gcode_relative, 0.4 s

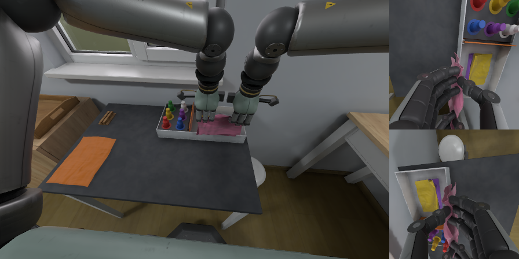R 518 -124 205, 16 0 -99, -99 1 -16, 0, tips 0 -15 143, 23 -1 143, 0 2 147, -23 -8 143. L 521 -2 206, 15 1 -99, 99 -1 15, 0, tips 0 14 143, 23 1 142, 0 -2 147, -23 7 143. Base. Head 5 48. Camera 133 6 570, 66 6 -75, 9 -100 0

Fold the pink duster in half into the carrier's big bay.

T1 G91 G1 X39.4 Y-0.6 Z0.1 A-0.2 B-1.9 C-0.4 S0.0
T2 G91 G1 X39.3 Y-0.5 Z0.0 A-0.1 B-1.9 C-0.1 S0.0
T2 M100 (ring) 0.0 1.2 0.2
